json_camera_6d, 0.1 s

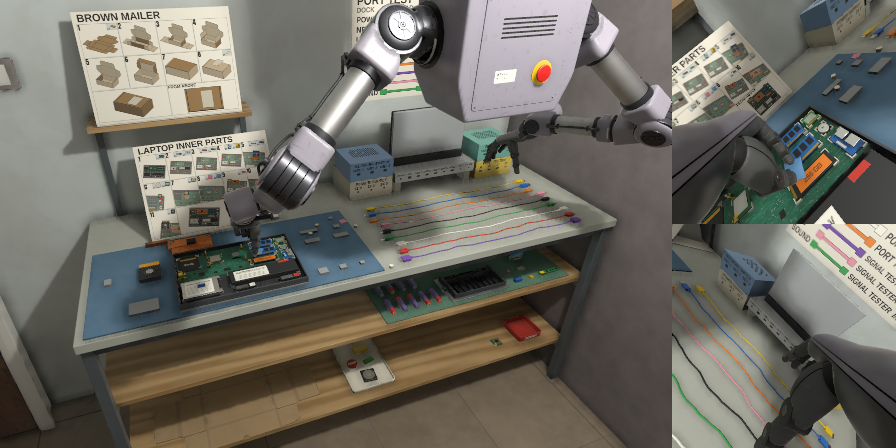R 556 -199 1578, -1 86 52, -58 -42 69, 96, tips 15 -12 123, 26 105 124, 5 106 125, -16 106 122, -40 102 103. L -229 63 1346, 3 85 52, 15 51 -85, 2, tips 14 -34 125, 21 -57 126, 5 -45 62, -12 -43 56, -28 -39 51. Base. Camera 814, 0 -86 -52
{"right": {"position": [0.556, -0.199, 1.578], "rotation": [-0.812, 0.298, -0.501, -0.583, -0.422, 0.694], "gripper": 0.096, "thumb": [0.015, -0.012, 0.123], "index": [0.026, 0.105, 0.124], "middle": [0.005, 0.106, 0.125], "ring": [-0.016, 0.106, 0.122], "little": [-0.040, 0.102, 0.103]}, "left": {"position": [-0.229, 0.063, 1.346], "rotation": [0.988, -0.103, 0.114, 0.151, 0.512, -0.845], "gripper": 0.002, "thumb": [0.014, -0.034, 0.125], "index": [0.021, -0.057, 0.126], "middle": [0.005, -0.045, 0.062], "ring": [-0.012, -0.043, 0.056], "little": [-0.028, -0.039, 0.051]}, "base": [0.000, 0.000, 0.000]}

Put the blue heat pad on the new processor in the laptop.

{"right": {"position": [0.555, -0.200, 1.578], "rotation": [-0.812, 0.298, -0.501, -0.583, -0.422, 0.694], "gripper": 0.096, "thumb": [0.015, -0.012, 0.123], "index": [0.026, 0.105, 0.124], "middle": [0.005, 0.106, 0.125], "ring": [-0.016, 0.106, 0.122], "little": [-0.040, 0.102, 0.103]}, "left": {"position": [-0.279, 0.066, 1.344], "rotation": [0.952, -0.175, 0.251, 0.306, 0.493, -0.815], "gripper": 0.000, "thumb": [0.017, -0.050, 0.120], "index": [0.020, -0.041, 0.120], "middle": [0.005, -0.045, 0.062], "ring": [-0.012, -0.042, 0.056], "little": [-0.027, -0.040, 0.051]}, "base": [0.000, 0.000, 0.000]}
